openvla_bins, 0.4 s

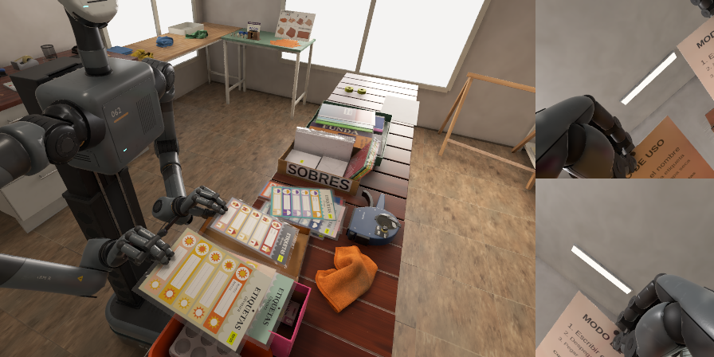R -213 163 608, 91 34 -24, 11 -75 -65, 0, tips 17 40 123, 24 53 124, 6 50 124, -14 42 56. L -133 94 829, 94 31 -14, -15 74 65, 0, tips 17 -40 122, 24 -53 124, 6 -50 124, -14 -42 56. Base. Camera 1662, 4 -78 -63

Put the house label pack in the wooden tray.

128 128 128 128 128 128 0 128 128 128 128 128 128 128 128 128 128 128 128 128 128 128 128 128 128 0 128 128 128 128 128 128 128 128 128 128 128 128 128 128 128
